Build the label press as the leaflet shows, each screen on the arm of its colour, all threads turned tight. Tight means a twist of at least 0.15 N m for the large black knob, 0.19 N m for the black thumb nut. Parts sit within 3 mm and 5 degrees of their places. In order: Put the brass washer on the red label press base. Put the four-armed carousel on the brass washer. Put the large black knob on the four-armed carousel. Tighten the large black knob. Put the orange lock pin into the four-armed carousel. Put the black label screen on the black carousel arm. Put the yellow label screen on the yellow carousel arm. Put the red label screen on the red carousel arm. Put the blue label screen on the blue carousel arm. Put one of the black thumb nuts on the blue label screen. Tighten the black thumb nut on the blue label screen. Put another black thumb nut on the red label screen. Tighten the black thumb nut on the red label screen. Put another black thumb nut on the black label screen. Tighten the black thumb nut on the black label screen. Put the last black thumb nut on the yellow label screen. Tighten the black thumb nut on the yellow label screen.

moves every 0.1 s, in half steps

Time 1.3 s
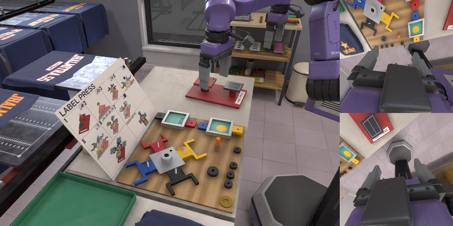C536 R607605513500600500568500573094e675561561 L531598421500600500568500573094e610538450

hold
R500496500 L500496500
R500484500e500484500 L500484500e500484500
R500466500e500466500 L500466500e500466500
R500448500e500450500 L500446500e501450498
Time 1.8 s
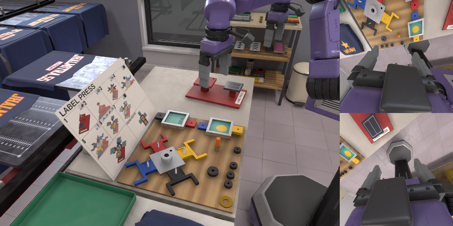C536 R607603513500600500568500573094e675558561 L531596421500600500568500573094e610536450

R501438498e501442498 L501438498e503446497
R501438498e501444496 L501438498e503446497
R500442500e501446498 L500444500e501448498
R500448500e500448500 L500448500e500448500
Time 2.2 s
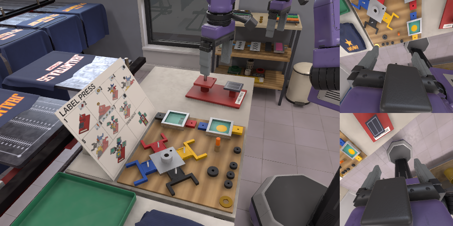C536 R607592512500600500568500573094e675549561 L531585421500600500568500573094e610527450

R500448500e500448500 L499450502e499448502
R500450500e500448500 L500450500e499448502
R500450500e499450502 L500450500e499448502
R500460500e499452504 L501458498e499448504
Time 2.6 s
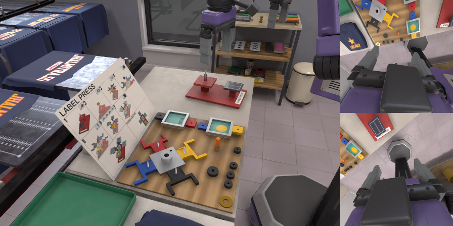C536 R607584513500600500568500573094e675540561 L531577421500600500568500573094e610518450

R500474500e499466504 L500472500e499462504
hold
hold
L502500501
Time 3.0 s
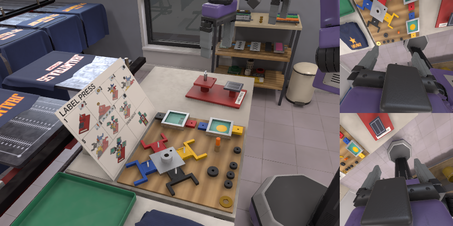C536 R607581513500600500568500573094e675535561 L531573421500600500568500573094e609513450

hold
hold
hold
Le503494487
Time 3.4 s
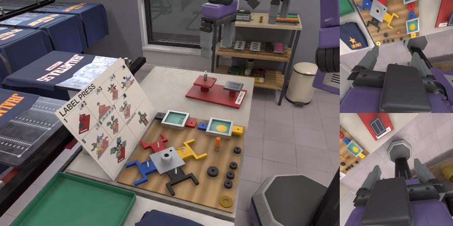C536 R607580513500600500568500573094e675535561 L531573421500600500568500573094e610513450

Le508488470
Le511484459
hold
hold
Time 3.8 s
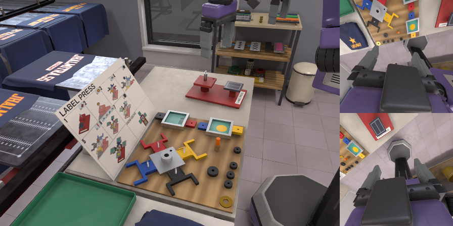C536 R607580513500600500568500573094e675536561 L531573421500600500568500573094e611511445

hold
hold
B499500498
B495500488
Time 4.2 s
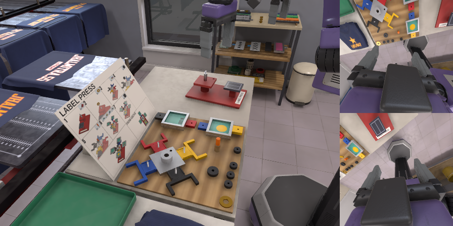C536 R607580513500600500569500573094e675536561 L531573422500600500568500573094e611511445

B489500472
R506498500 L503498500 B483501455
L506496502 B478501441
B474502432
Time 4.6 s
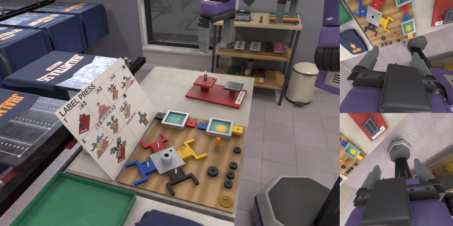C536 R618580515500600500576500565094e691536556 L532573433500600500576500565094e615511448

B471502426
L500500500 B470502424
B471502428
B474502434
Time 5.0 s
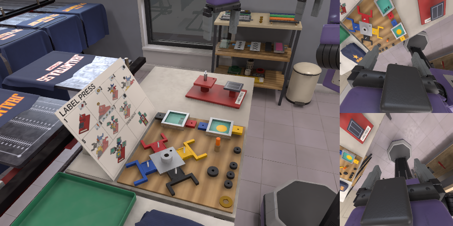C536 R640580517500600500588500548094e720536541 L539573455500600500588500548094e623511451

B478501444
L497500500 B483501458
B490500474
L496502499
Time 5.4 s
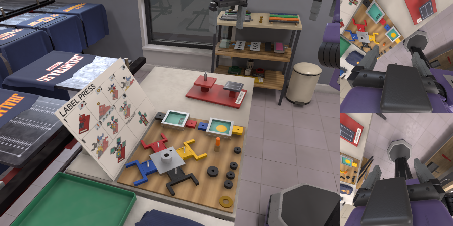C536 R654580515500600500593500536094e736536529 L546573466500600500593500536094e628511453

L496502499
R495502503
L498500499
hold
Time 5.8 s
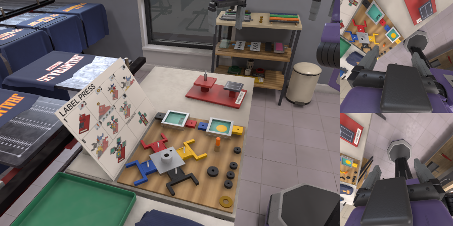C536 R653580516500600500593500536094e736536529 L545573467500600500593500536094e628511453

L503498497
hold
hold
L498488499
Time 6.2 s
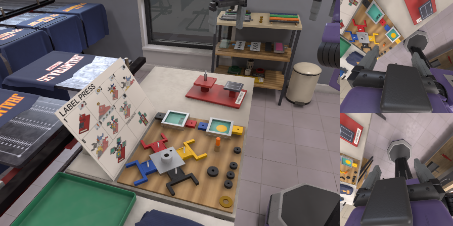C536 R654580515500600500593500536094e736536529 L545573466500600500593500536094e628511452

L499478489500500500460
L497490466500500500460e502498494
L497516439500500500461e502502507
L493554413e497508519
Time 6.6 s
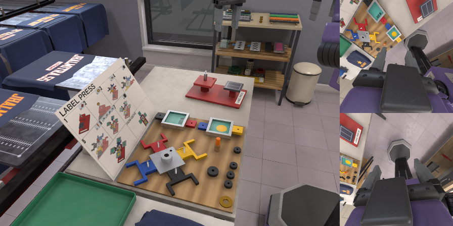C536 R654580515500600500593500536094e736536529 L545572462500600500593500536053e628511452

L491578397e488510526
L490594389e472510526
L490598383e458510524
L490600380e443510520
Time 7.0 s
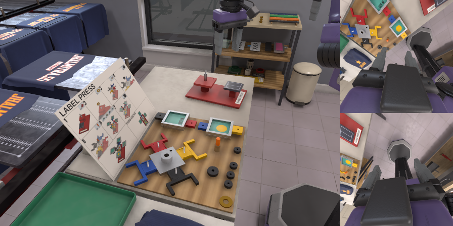C536 R653580515500600500593500536094e736536529 L544584446501600500593499536053e624512456

L491600379e428512517
L491600379e419510499
L491602379e409506477
L491602379e403506456
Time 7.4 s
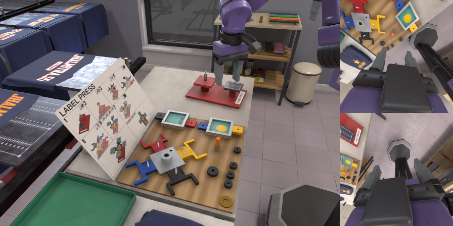C536 R654580515500600500593500536094e736536529 L542604423501600501593499536053e611514455

L491602379e394514454
L491602379e389526452
L489602377e388534440
L491602379e388544438
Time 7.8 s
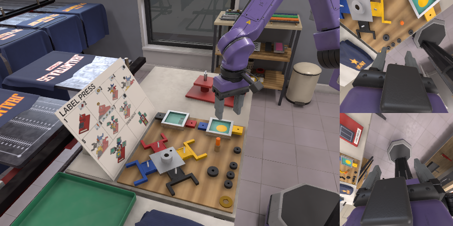C536 R654580515500600500593500536094e736536529 L540621403501600501593499536053e592517446

L489602377e392552426
L491602379e395566428
L490602380e402576424
L490604383e408590426
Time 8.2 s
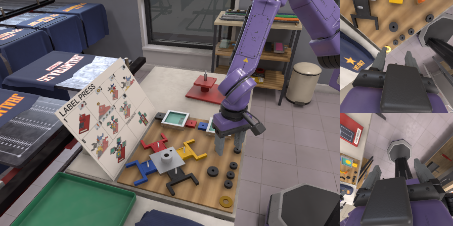C536 R653580515500600500593500536094e736536529 L539639382501600501593499536053e574527433

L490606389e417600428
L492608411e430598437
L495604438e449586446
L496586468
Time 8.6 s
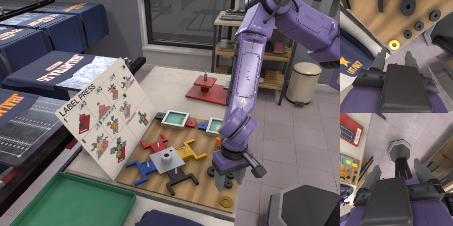C536 R653580515500600500593500536094e736536529 L538657366501600501593499536053e561543422

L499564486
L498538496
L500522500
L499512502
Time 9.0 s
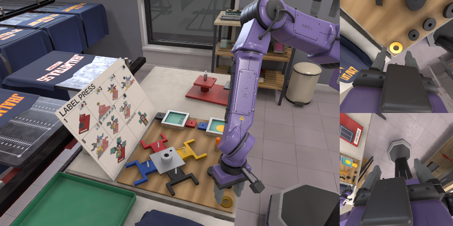C536 R653580515500600500593500536094e736536529 L538665364501600500593499536053e559549418

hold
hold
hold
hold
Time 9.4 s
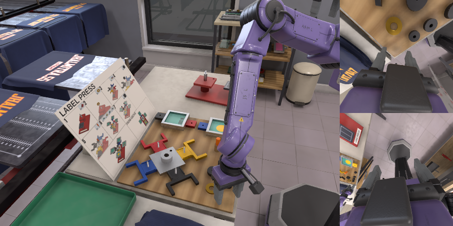C536 R653580515500600500593500536094e736536529 L537666364500600500593500536053e558550417

L499500502
L496502505
L493502508
L491504511
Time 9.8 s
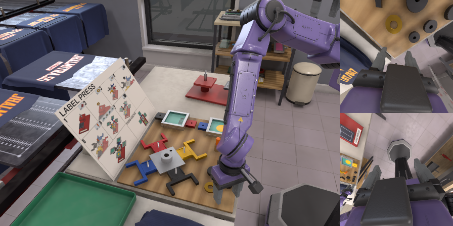C536 R653580515500600500593500536094e736536529 L537667365500600500593500536053e558550418

L492504512
L495506509
L498508506
L500510500
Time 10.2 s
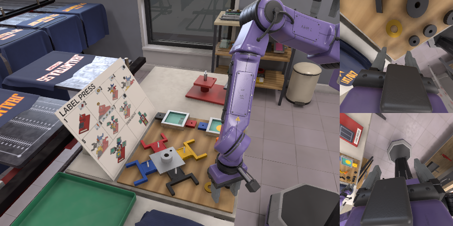C536 R653580515500600500593500536094e736536529 L536668366500600500593500536053e558550418

L500512500
L500512500
L500512500
L500512500
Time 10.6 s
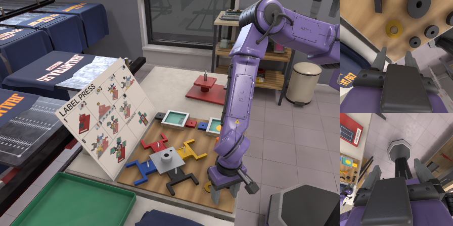C536 R653580515500600500593500536094e736536529 L536670366500600500593500536053e558551417

L500512500
L500512500
L500510500
L500508500
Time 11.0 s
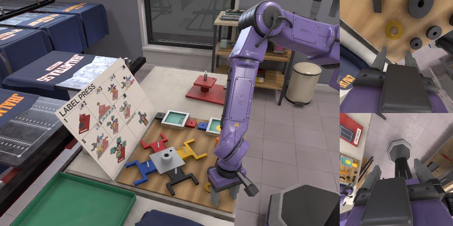C536 R653580515500600500593500536094e736536529 L536672366500600500593500536053e557553416

L500506500
L500506500
hold
L501506498
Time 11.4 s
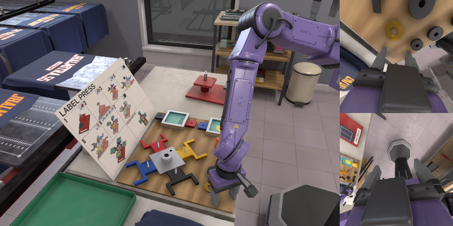C536 R653580515500600500593500536094e736536529 L536673366500600500593500536053e557553416

hold
L500500500
hold
hold
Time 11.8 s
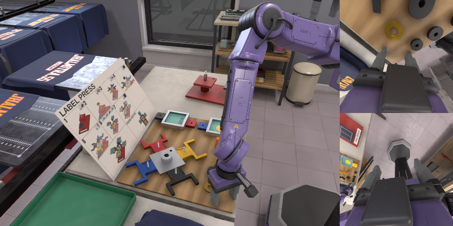C536 R654580515500600500593500536094e736536529 L536673366500600500593500536053e557553416

hold
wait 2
L501488498
L502476501
L494458510
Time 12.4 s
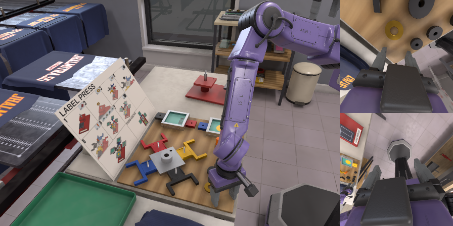C536 R653580515500600500593500536094e736536529 L536671366500600500593500536053e558552416

L483450525500502500500
L471462543500508500500
L462486554500514500500
L464502551500514500500
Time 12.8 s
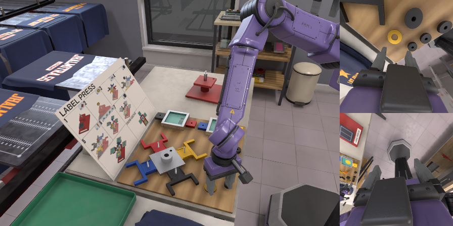C536 R654580515500600500593500536094e736536529 L532665372500600500595500532053e559548422

L470508538500510500500
L483504523500506500500
L491502513
L498500506
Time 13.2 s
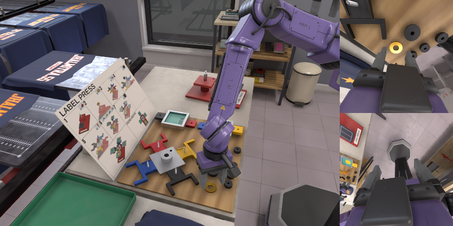C536 R653580515500600500593500536094e736536529 L528666377500600500596500528053e559548424

L499500504
hold
hold
hold
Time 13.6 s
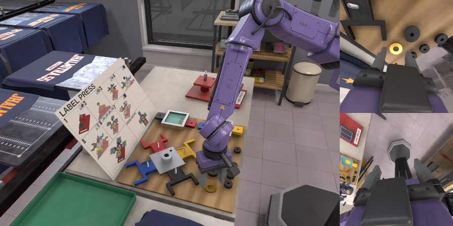C536 R653580515500600500593500536094e736536529 L527666378500600500596500528053e559548424

L500512500
L499524502
L499532502
L497530500
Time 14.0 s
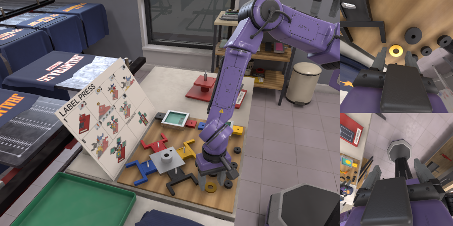C536 R653580515500600500593500536094e736536529 L527670378500600500596500528053e558550423

L500522500
L500514500
L500506500
L500504500
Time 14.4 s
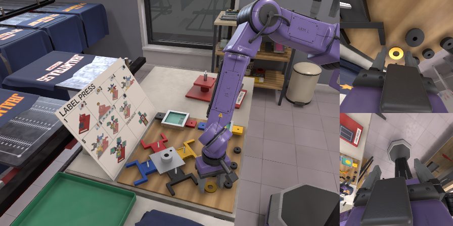C536 R653580515500600500593500536094e736536529 L527672378500600500596500527053e557552421

hold
hold
hold
hold
L501500498500500500493
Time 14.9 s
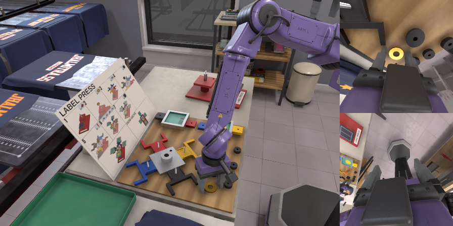C536 R653580515500600500593500536094e736536529 L527672378500600500596500528053e557552421

L501500498500500500460
L501500498500500500460
L501500498500500500490
L501500498500500500490
L500498500500500500490
L502486501
